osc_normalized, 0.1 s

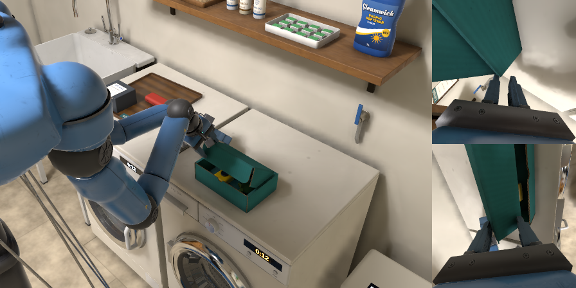R 586 25 994, 51 4 -86, -86 -8 -51, 54. L 716 77 930, 58 -65 -50, 43 76 -49, 21. Base. Camera -145 -848 1887, 52 59 -61, 76 -66 1

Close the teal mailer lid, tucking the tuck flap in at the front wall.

[0.007, -0.001, -0.012, 0.003, 0.012, -0.001, -0.14, 0.000, 0.000, 0.000, 0.000, 0.000, 0.000, 0.55, 0.000, 0.000, 0.000]
